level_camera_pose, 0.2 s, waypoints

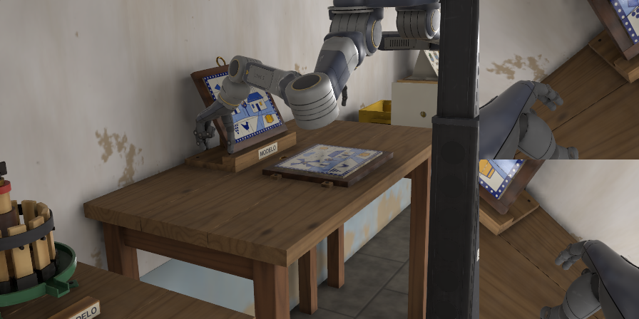R 302 400 2080, 0 100 0, -89 -1 45, 68, tips 15 5 124, 24 88 125, 7 88 125, -10 40 65, -21 39 60. L -80 400 1545, 0 100 0, 82 0 -58, 68, tips 15 -5 124, 24 -88 125, 6 -88 126, -10 -41 66, -21 -39 59. Base. Camera 522, -1 27 96, 100 5 0
R576600770500600500411499545068t500500500i500500500m500500500r500500500l500500500 L480600636500600500582500442068t500500500i500500500m500500500r500500500l500500500 B500500500

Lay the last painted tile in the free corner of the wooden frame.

R576600770500600500410500544069l501501500 Lm500500499l500500501
